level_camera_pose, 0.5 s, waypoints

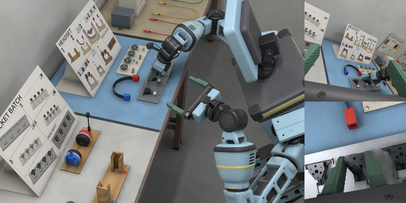R 34 1298 1671, -41 91 12, 27 0 96, 30. L 125 957 1148, -72 7 69, 63 -36 69, 110. Base. Camera 1350, 2 66 75, 100 -3 0
R508824668459591512527500596030 L531739537428507569563464569110 B500500500

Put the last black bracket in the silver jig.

R509829668460591512527499596000
